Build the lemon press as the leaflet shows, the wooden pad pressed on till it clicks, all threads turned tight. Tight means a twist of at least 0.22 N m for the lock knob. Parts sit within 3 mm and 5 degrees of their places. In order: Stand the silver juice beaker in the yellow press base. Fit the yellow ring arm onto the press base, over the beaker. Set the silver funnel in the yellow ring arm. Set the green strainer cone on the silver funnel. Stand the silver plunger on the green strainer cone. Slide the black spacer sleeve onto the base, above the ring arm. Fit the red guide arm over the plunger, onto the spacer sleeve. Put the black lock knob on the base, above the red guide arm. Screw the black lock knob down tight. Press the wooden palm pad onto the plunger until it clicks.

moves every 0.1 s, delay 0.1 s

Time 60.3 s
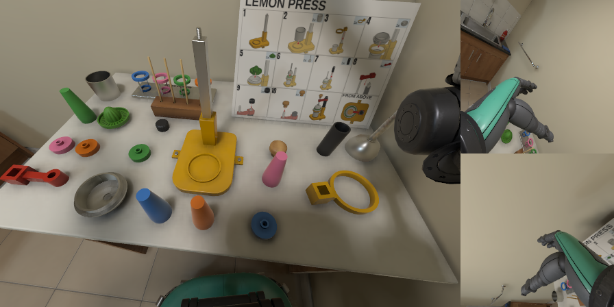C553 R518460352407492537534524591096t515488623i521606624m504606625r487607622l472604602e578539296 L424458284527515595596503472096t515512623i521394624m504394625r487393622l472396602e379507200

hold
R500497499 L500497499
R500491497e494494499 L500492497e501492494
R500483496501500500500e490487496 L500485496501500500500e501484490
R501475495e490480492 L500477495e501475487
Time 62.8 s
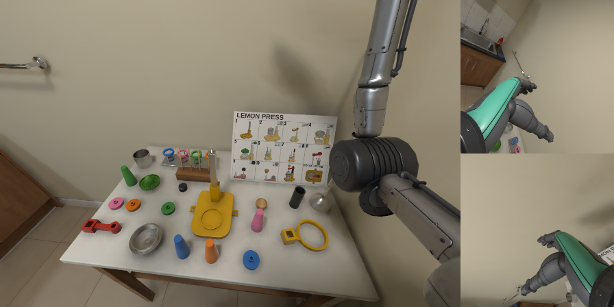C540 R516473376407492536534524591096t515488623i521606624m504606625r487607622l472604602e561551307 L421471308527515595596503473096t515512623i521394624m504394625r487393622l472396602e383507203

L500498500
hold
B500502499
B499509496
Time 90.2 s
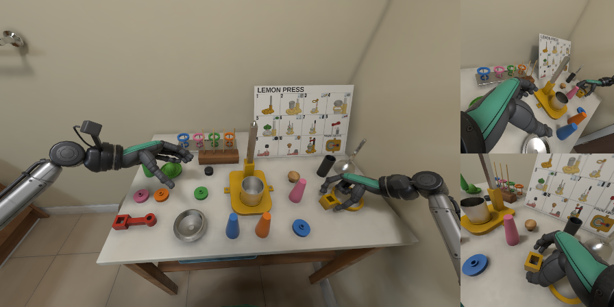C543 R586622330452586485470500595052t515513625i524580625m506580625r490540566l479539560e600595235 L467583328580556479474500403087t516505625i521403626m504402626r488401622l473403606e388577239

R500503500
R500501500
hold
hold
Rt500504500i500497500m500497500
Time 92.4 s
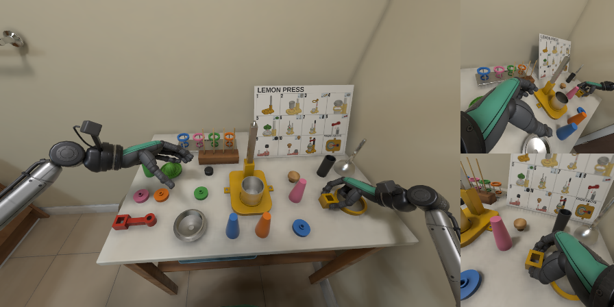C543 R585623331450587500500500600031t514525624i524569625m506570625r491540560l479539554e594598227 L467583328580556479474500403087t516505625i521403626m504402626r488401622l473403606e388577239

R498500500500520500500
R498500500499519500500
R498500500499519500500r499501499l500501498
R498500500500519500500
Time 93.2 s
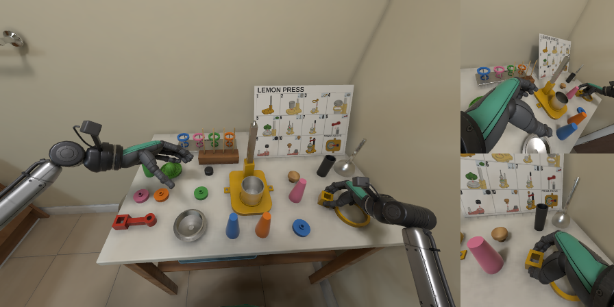C543 R584623332458587526552500585031t514524624i524569625m506570625r490542556l478542551e578604218 L467583328580556479474500403087t516505625i521403626m504402626r488401622l473403606e388577239

R497500501500520500500e492502496
R497500500500519500500e491502498
R497500500499519500500e491503501
R497500501499519500500e491502503
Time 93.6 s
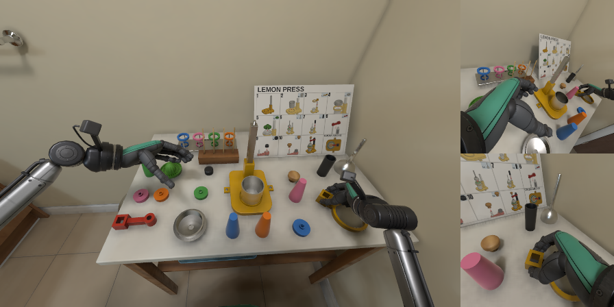C543 R583623333466587537573500568031t515524624i524569625m506570625r490542556l478542551e575605216 L467583328580556479474500403087t516505625i521403626m504402626r488401622l473403606e388577239

R497500502500520500500e492503506
R497500501500520500500e493503508
R497500501499519500500e495504510
R497500502499519500500e496503512
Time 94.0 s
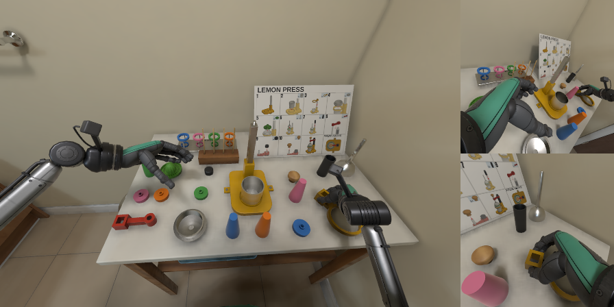C543 R583623334477587545589500545031t515524624i524569625m506570625r490542556l478542551e571606217 L467583328580556479474500403087t516505625i521403626m504402626r488401622l473403606e388577239

R497500502500519500500e498503514
R497500501500518500500e500502515
R497500501500513500500e502502513
R498500501500509500500t505525492r500501500e503501510
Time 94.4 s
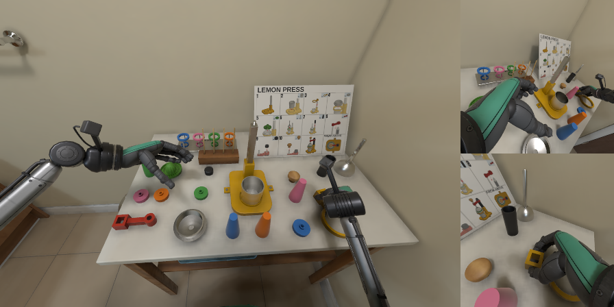C543 R582623334489586549598500521031t515524624i524569625m506570625r490542556l478542551e570607223 L467583328580556479474500403087t516505625i521403626m504402626r488401622l473403606e388577239

hold
hold
hold
R500499500t502513497i499493498m500493498e504499501
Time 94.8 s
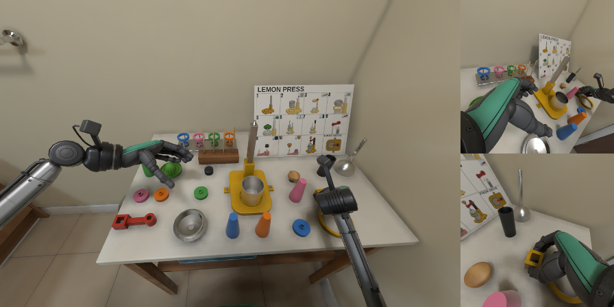C543 R582623335492586550599500516031t516524624i524569625m506570625r490543556l478542551e571607225 L467583328580556479474500403087t516505625i521403626m504402626r488401622l473403606e388577239

Rt499500500i500500501m500501500e508498502
Rt499499500i500501500
Rt500499500i500502500m500502500
Rt500499500i500502500m500502500
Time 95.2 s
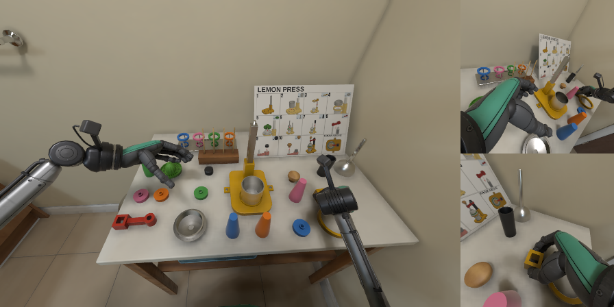C543 R582623335492586550599500516035t515522625i524571626m506571625r490543556l478542551e573607225 L467583328580556479474500403087t516505625i521403626m504402626r488401622l473403606e388577239

Rt500498500i500503500m500503500
Rt500493500i500507500m500507500r500498503l500499503
Rr500497504
Rt500496500m500504500r500498506l501498506
Rr500500504l500499503
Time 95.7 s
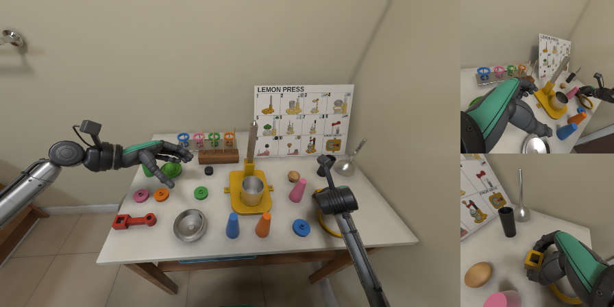C543 R582623335492586550599500516046t515516625i524577626m506578625r490541559l478541553e573607225 L467583328580556479474500403087t516505625i521403626m504402626r488401622l473403606e388577239

Rr500500503l501498503
Rr500500502l501499503
R500498499r500500502
R501494496r500500502
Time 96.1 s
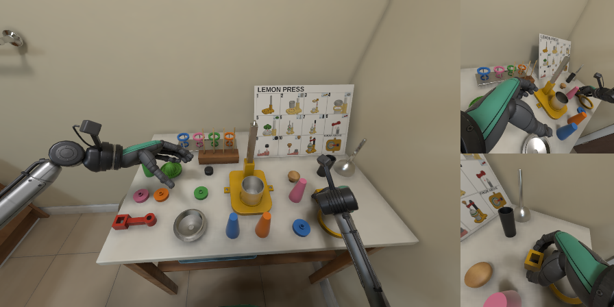C543 R582623335492586550599500516049t515515625i524579626m506579625r490540564l479539558e573607225 L467583328580556479474500403087t516505625i521403626m504402626r488401622l473403606e388577239

R501488493r500500502l500500501
R502480489500499500500l500500501
R502475487500497500500
R503478489500493501500e512495491
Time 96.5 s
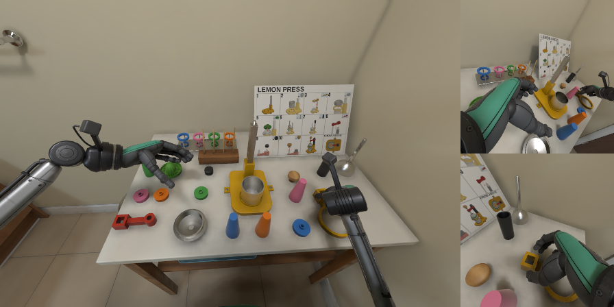C543 R582617331491586550599500517049t515515625i524579626m506579625r490540566l479539559e574606224 L467583328580556479474500403087t516505625i521403626m504402626r488401622l473403606e388577239

R503485494501488501500
R503492500501484502500
R502496502501481502500
R501497504502480502500
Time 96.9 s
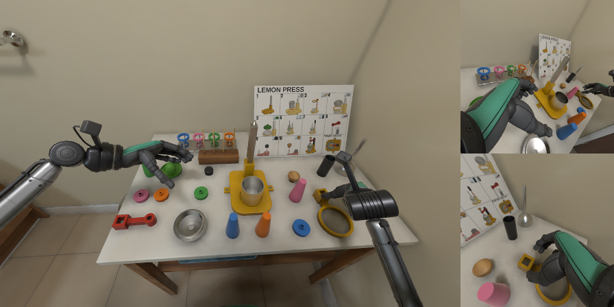C543 R583612330481586548594502534049t515515625i524579626m506579625r490540566l479539559e579604220 L467583328580556479474500403087t516505625i521403626m504402626r488401622l473403606e388577239

R502497504502480502500
R502497503502481503500
R502497503502481503500e523487492
R502498504502481503500
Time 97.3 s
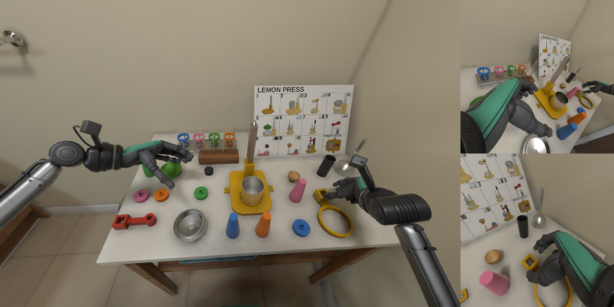C543 R582611331466584542581504559049t515515625i524579626m506579625r490540566l479539559e587600216 L467583328580556479474500403087t516505625i521403626m504402626r488401622l473403606e388577239

R502498504502480502500
R502497504502480502500
R502498504501480503500
R502498504501481503500
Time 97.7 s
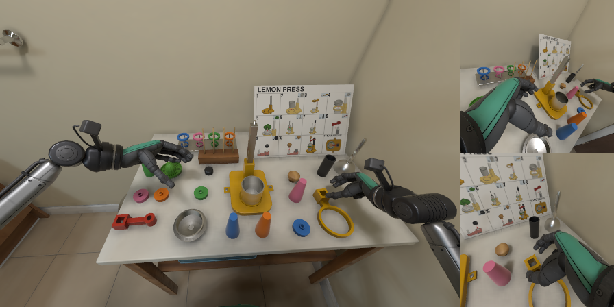C543 R583610332453582532561504579049t515515625i524579626m506579625r490540566l479539559e596594214 L467583328580556479474500403087t516505625i521403626m504402626r488401622l473403606e388577239

R501498504502481503500
R501497504502481502500
R501497505502480502500
R501498505502480503500
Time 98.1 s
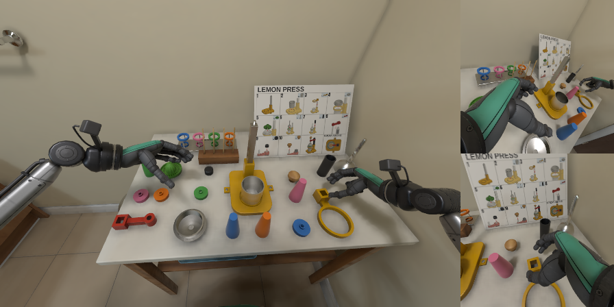C543 R583609333443580519537504593049t515515625i524579626m506579625r490540566l479539559e604589217 L467583328580556479474500403087t516505625i521403626m504402626r488401622l473403606e388577239

R501498505502480503500
R500499504502481503500
R499499504502481502500
R499500503501481502500
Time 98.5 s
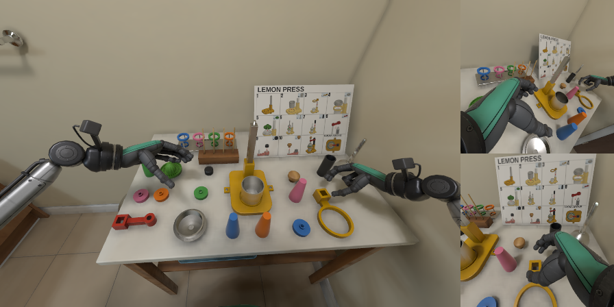C543 R583608335437578504510502600049t515515625i524579626m506579625r490540566l479539559e610585223 L467583328580556479474500403087t516505625i521403626m504402626r488401622l473403606e388577239

R499499503501482502500
R499499503501486502500
R499499502501490501500
hold
